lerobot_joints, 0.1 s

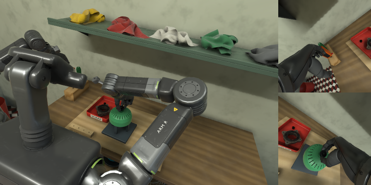R joints 133 23 -107 117 81 -80 103, 451 -37 180, 0 1 -100, 99 -14 -1, 20, tips 15 30 123, 24 65 124, 6 65 125, -9 40 59, -21 40 54. L joints 106 71 -66 103 80 -88 30, 501 377 254, 0 0 -100, -100 0 0, 69, tips 15 -5 124, 21 -89 125, 5 -89 125, -12 -89 122, -27 -91 109. Torso joints 200. Base. Camera -126 -300 711, 79 24 -56, 36 -93 11
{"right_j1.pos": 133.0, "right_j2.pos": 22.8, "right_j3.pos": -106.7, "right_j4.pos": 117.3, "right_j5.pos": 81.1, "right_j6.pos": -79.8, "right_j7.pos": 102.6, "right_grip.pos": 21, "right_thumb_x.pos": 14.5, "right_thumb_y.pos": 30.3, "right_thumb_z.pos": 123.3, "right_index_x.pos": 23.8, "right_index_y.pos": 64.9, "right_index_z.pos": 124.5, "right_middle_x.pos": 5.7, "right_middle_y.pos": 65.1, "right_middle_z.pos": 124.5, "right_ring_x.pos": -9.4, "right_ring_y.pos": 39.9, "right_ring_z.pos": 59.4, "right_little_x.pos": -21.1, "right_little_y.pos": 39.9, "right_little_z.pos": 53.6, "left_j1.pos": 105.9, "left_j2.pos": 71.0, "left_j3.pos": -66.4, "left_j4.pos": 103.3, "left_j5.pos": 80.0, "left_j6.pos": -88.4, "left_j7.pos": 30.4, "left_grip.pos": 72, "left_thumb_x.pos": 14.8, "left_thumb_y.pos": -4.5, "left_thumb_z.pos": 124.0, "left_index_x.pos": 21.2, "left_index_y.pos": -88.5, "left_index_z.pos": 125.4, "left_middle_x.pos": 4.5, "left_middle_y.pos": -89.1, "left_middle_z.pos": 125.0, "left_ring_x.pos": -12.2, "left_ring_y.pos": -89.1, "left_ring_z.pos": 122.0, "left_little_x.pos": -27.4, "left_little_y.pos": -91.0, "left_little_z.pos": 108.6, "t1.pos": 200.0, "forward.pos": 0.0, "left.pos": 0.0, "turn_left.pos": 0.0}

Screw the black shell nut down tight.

{"right_j1.pos": 133.9, "right_j2.pos": 12.7, "right_j3.pos": -108.4, "right_j4.pos": 107.9, "right_j5.pos": 91.2, "right_j6.pos": -93.2, "right_j7.pos": 125.8, "right_grip.pos": 5, "right_thumb_x.pos": 18.0, "right_thumb_y.pos": 54.2, "right_thumb_z.pos": 114.8, "right_index_x.pos": 21.6, "right_index_y.pos": 54.0, "right_index_z.pos": 121.6, "right_middle_x.pos": 5.5, "right_middle_y.pos": 53.2, "right_middle_z.pos": 120.6, "right_ring_x.pos": -10.4, "right_ring_y.pos": 40.9, "right_ring_z.pos": 57.0, "right_little_x.pos": -20.9, "right_little_y.pos": 40.3, "right_little_z.pos": 52.3, "left_j1.pos": 106.0, "left_j2.pos": 70.8, "left_j3.pos": -66.4, "left_j4.pos": 103.3, "left_j5.pos": 80.0, "left_j6.pos": -88.4, "left_j7.pos": 30.5, "left_grip.pos": 73, "left_thumb_x.pos": 14.4, "left_thumb_y.pos": -4.3, "left_thumb_z.pos": 123.9, "left_index_x.pos": 21.0, "left_index_y.pos": -88.7, "left_index_z.pos": 125.0, "left_middle_x.pos": 4.5, "left_middle_y.pos": -89.1, "left_middle_z.pos": 124.9, "left_ring_x.pos": -12.1, "left_ring_y.pos": -89.8, "left_ring_z.pos": 122.0, "left_little_x.pos": -27.7, "left_little_y.pos": -91.0, "left_little_z.pos": 108.6, "t1.pos": 200.0, "forward.pos": 0.0, "left.pos": 0.0, "turn_left.pos": 0.0}
